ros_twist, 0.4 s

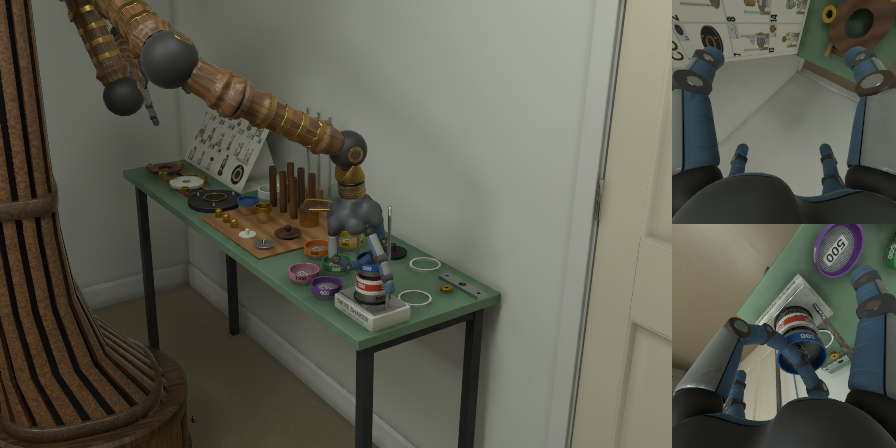R 561 -680 126, 12 1 -99, 98 13 12, 0, tips 0 -8 162, 117 0 177, 0 9 162, -116 0 177. L 396 581 246, 39 42 -82, -23 -82 -53, 195, tips 0 110 179, 110 0 179, 0 -110 179, -110 0 179. Base. Camera -199 -2291 951, 37 85 -37, 92 -40 0

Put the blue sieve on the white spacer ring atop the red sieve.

right_twist: {linear: {x: 0.002, y: -0.001, z: -0.046}, angular: {x: -0.01, y: -0.02, z: 0.02}}
right_gripper: {position: 0.000}
right_thumb: {thumb_x: 0.000, thumb_y: 0.000, thumb_z: 0.000}
right_index: {index_x: 0.000, index_y: 0.000, index_z: 0.000}
right_middle: {middle_x: 0.000, middle_y: 0.000, middle_z: 0.000}
right_ring: {ring_x: 0.000, ring_y: 0.000, ring_z: 0.000}
left_twist: {linear: {x: 0.000, y: 0.000, z: 0.000}, angular: {x: 0.00, y: 0.00, z: 0.00}}
left_gripper: {position: 0.195}
left_thumb: {thumb_x: 0.000, thumb_y: 0.000, thumb_z: 0.000}
left_index: {index_x: 0.000, index_y: 0.000, index_z: 0.000}
left_middle: {middle_x: 0.000, middle_y: 0.000, middle_z: 0.000}
left_ring: {ring_x: 0.000, ring_y: 0.000, ring_z: 0.000}
cmd_vel: {linear: {x: 0.000, y: 0.000}, angular: {z: 0.000}}
